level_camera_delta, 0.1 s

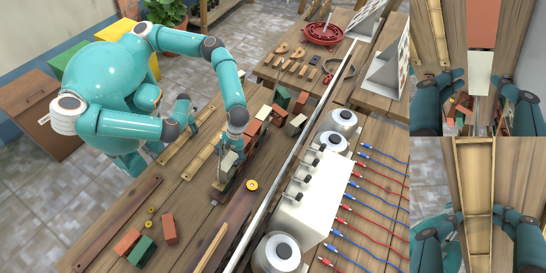R -116 1032 821, 2 100 -2, 82 -3 -57, 49, tips 0 -33 145, 12 33 147, -12 33 147. L 75 804 499, -8 100 -5, 81 3 -58, 47, tips 0 32 145, 12 -32 147, -12 -32 146. Base. Camera 1049, -2 80 60, 100 3 0

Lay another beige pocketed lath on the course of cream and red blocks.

R500492499500500500484t500524493i500481496m500481496 L497487519500504500502t500501500i500499500m500499500 B500500500
